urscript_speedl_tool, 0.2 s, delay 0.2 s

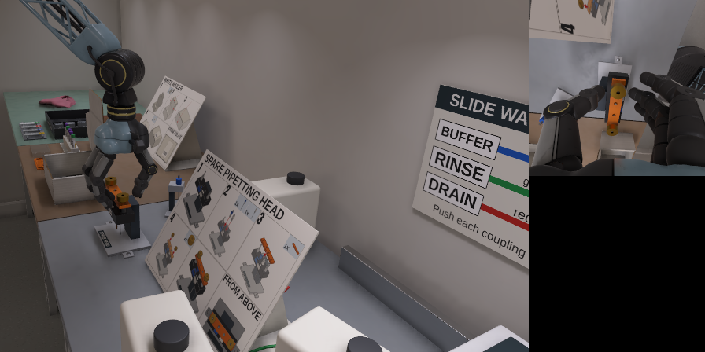R -292 436 936, -1 100 0, -82 -1 -58, 41, tips 0 -33 176, 30 46 178, 0 31 178, -30 46 178. Camera 592, 3 37 93, 100 -8 0

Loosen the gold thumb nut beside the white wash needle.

speedl(in_tool([0.000, -0.001, 0.001, 0.00, 0.03, 0.86]), a=5)
rq_move(187)
set_thumb([0.000, 0.000, 0.000])
set_index([0.000, 0.000, 0.000])
set_middle([0.000, 0.000, 0.000])
set_ring([0.000, 0.000, 0.000])
